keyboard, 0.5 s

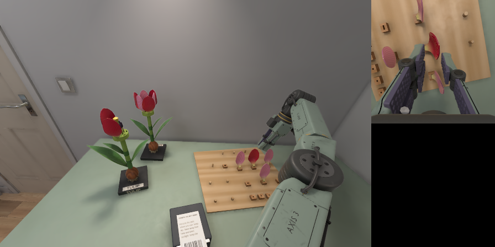R 376 442 525, -35 94 0, 14 5 99, 24. Base. Head 14 31. Camera 591, 0 52 85, 100 0 0

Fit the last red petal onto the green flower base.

> a13 f34 w3
